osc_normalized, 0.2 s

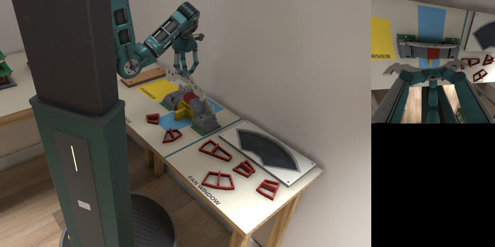R 342 -149 201, -7 -14 -99, -82 -56 14, 2, tips 0 -7 150, 6 4 150, -11 7 152. Base. Camera -688 -501 759, 76 25 -60, 35 -93 6

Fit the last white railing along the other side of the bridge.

[-0.042, -0.057, -0.182, -0.002, 0.006, -0.087, 0.90, 0.000, 0.000, 0.000, 0.000, 0.000, 0.000, 0.000, 0.000, 0.000, 0.000, 0.000, 0.000]
